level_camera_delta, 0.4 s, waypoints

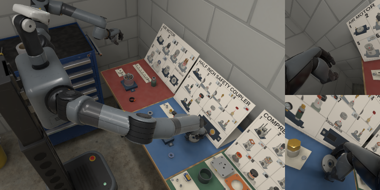R 275 1023 692, 0 100 1, 95 0 30, 60, tips 17 10 124, 27 87 125, 6 85 124, -13 40 66. L -165 847 1362, 19 93 32, -47 37 -80, 26, tips 17 -26 123, 25 -68 124, 6 -68 124, -13 -41 67. Base. Camera 1861, 0 71 70, 100 0 0

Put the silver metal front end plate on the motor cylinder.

R500498500500500500485t501523497i499487499m500489498r500500495 L501500499500500499501t500500500i500500500m500500500r500500499 B500500500
